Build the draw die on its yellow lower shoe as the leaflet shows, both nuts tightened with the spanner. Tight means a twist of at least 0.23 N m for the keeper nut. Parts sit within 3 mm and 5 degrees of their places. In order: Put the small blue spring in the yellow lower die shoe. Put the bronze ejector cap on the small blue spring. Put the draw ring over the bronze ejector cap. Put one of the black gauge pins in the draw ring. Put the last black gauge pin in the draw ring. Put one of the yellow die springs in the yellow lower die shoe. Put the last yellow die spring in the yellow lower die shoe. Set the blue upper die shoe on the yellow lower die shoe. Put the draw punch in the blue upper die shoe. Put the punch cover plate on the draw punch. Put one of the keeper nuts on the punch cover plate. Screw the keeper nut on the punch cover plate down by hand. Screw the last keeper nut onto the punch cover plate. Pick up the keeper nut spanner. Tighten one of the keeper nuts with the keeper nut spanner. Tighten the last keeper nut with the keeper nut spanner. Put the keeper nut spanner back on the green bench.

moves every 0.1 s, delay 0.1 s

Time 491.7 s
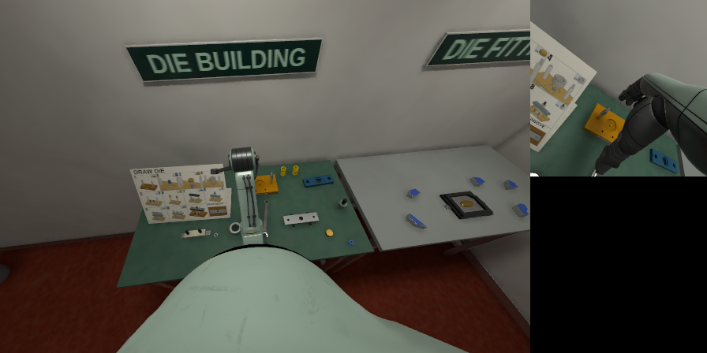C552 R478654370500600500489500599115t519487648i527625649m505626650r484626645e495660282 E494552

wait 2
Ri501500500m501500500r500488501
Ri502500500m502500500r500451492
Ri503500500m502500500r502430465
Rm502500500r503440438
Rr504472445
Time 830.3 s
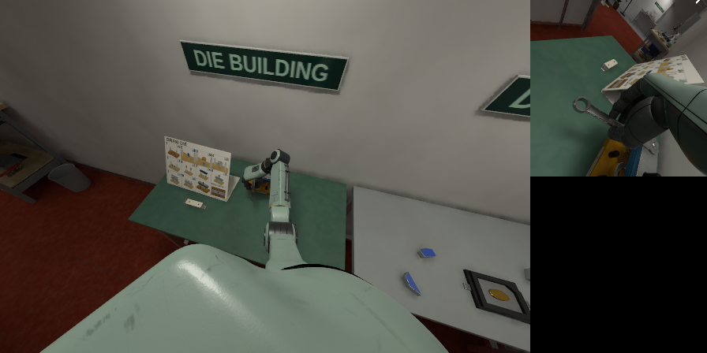C552 R483700387496600507401495515012t519538649i531568649m508571650r487552568e514650297 E547552

R483500502501516500500
R483500502501516500500t505518495
R484499503501515500500
R485499504501514501500
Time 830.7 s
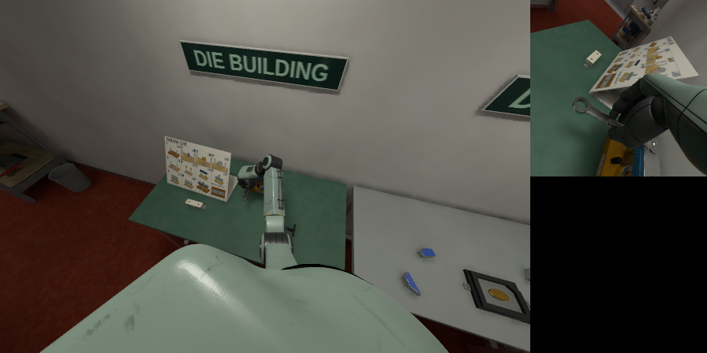C552 R477700388498600508408495538012t519537649i531567649m508571649r487552568e510654291 E547552

R486500505500513501500
R488499505500512500500
R489499505501511500500
R490499505501509500500
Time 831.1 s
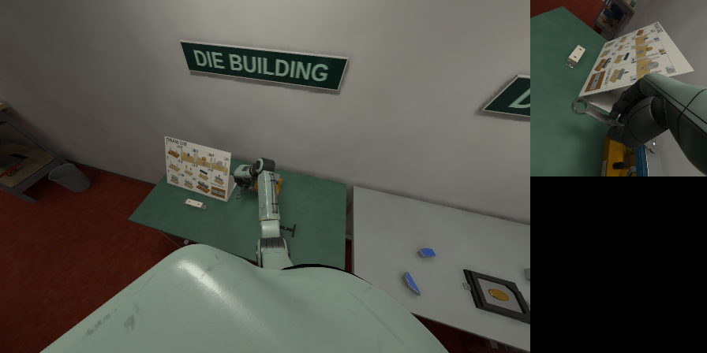C552 R472700390500600508416495555012t519537649i531567649m508570649r487552568e507656288 E547552

R492500504501507500500
R493500504501506500500
R495499503500504500500
R496499502500502500500
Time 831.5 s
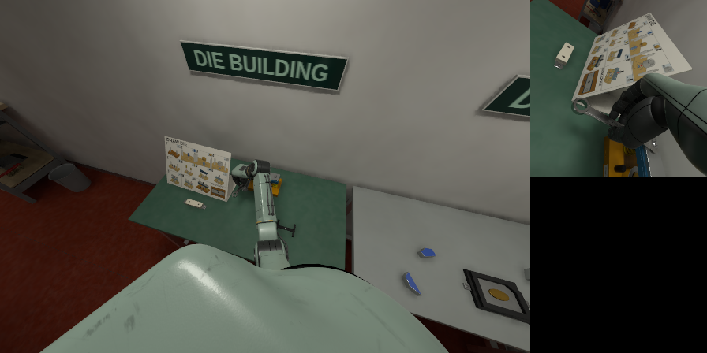C552 R470700391501600508421495562012t519537649i531566649m508570649r487552568e506656287 E547552

hold
Rt506520494i498492497
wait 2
R495499503501503500500
R493499504501506500500
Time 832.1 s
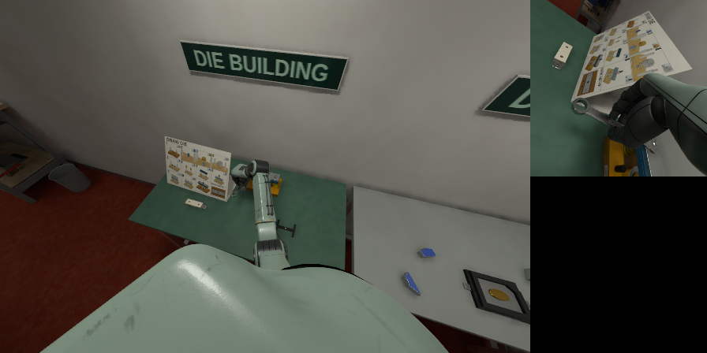C552 R470700391501600509422495563012t519537649i531566649m508570649r487552568e506656286 E547552

R494499504500505500500
R495499504500504500500
hold
hold
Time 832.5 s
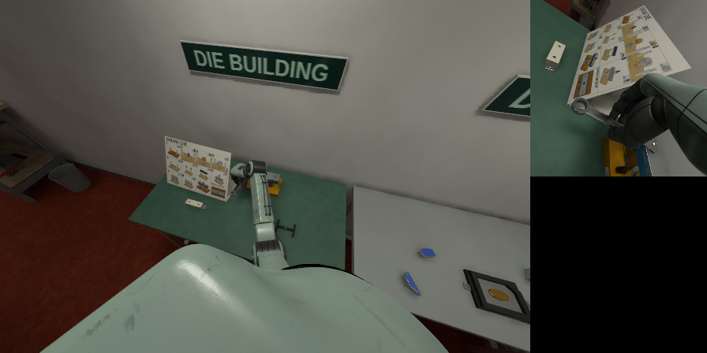C552 R468700392501600508427495568012t519537649i531566649m508570649r487552568e505656286 E547552

hold
R501499499500496500500
R504499496500492500500
R502500493
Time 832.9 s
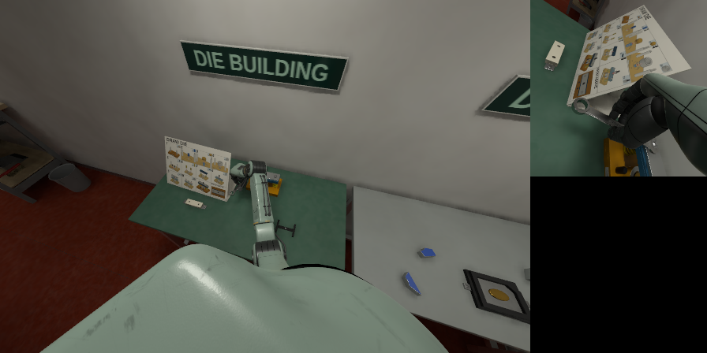C552 R469699392501600509424495565012t519537649i531567649m508570649r487552568e506656286 E547552

R498499489
R497498487
R498497488
R500490493
